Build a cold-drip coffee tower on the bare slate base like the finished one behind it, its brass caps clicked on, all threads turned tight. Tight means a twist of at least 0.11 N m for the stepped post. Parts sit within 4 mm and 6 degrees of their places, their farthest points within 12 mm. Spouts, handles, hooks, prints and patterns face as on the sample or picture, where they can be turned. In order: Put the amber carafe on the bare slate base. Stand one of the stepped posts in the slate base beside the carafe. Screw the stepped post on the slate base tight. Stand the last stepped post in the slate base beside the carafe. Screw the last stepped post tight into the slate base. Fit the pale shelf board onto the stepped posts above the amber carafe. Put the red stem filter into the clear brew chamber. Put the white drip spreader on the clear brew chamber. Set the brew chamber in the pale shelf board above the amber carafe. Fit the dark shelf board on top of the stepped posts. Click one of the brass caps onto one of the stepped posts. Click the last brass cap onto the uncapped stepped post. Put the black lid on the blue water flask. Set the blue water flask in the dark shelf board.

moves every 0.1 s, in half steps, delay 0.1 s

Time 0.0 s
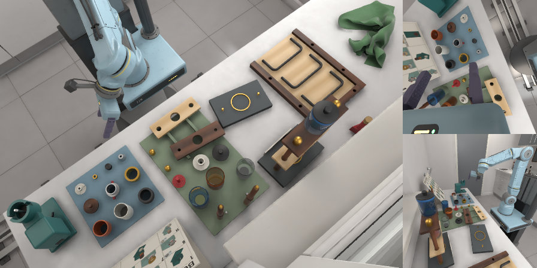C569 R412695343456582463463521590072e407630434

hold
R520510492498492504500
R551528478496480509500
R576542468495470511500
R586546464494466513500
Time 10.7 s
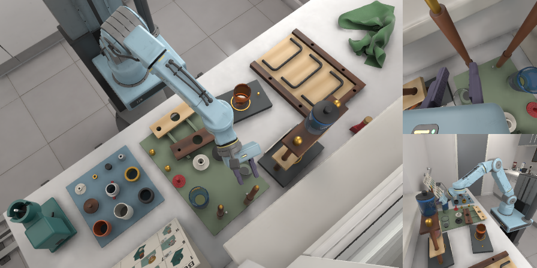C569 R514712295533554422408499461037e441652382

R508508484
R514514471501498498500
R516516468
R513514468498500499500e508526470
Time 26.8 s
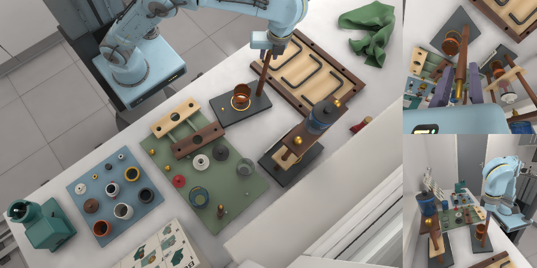C569 R542698390500600500600500501028e464652412

R495500511500396500500
R496500509500398500500
R494500508500400500500
R492500507500400500500e486496482
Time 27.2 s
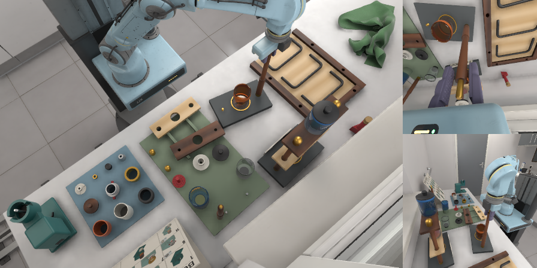C569 R541698393501600500570499571028e462651410

R489500504498400499500e485496481
R488500503498396499500e485496484
R489500504499398502500e488496488
R489502499499398502500e489496486
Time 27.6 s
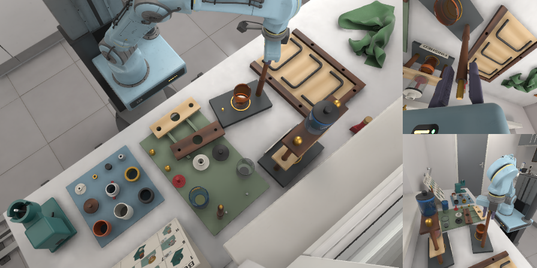C569 R539698394500600500492500600028e459650405

R489502495500400500500
R489500495500398500500
R492500494500398500500
R493500492500398500500
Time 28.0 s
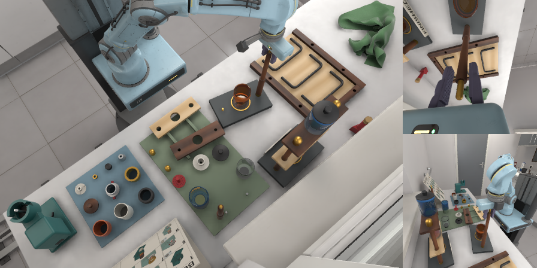C569 R537698393500600499432500573028e457650403

R494500490500400500500
R496500489500398500500
R499500488500396500500
R502500487500398500500
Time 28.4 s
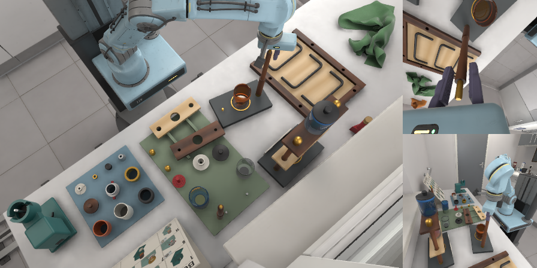C569 R536698391500600500400500496028e455651398

R506500492500400500500
R511500496499406502472e512518479
R510500498499436502500
R504500500500476500500
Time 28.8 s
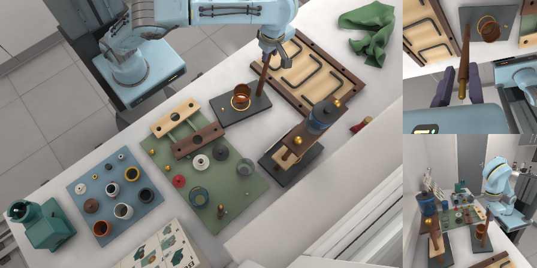C569 R538698389500600499423499436016e457654394

hold
hold
R500500500500500500500
R500500500500502500500
R499502502500532500500
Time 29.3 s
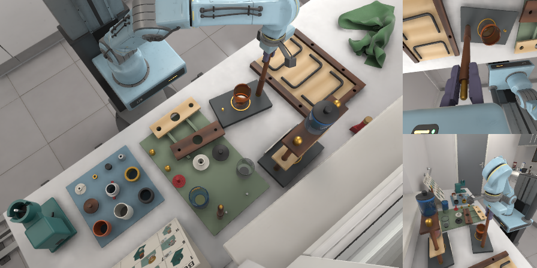C569 R538698389500600499424499435015e457654394

R497506505500572500500
R497506507500594500500
R499506506500602500500
R501506507500600500500
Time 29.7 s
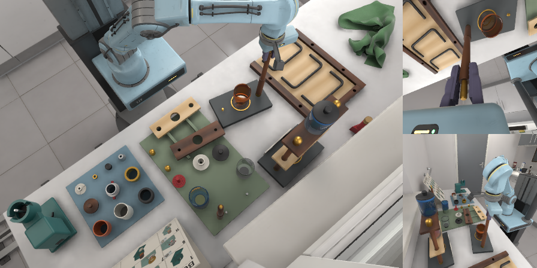C569 R537698390500600499401500484015e457652397

R501506507500602500500
R504506506500602500500
R504506506500604500500
R506504505500604500500
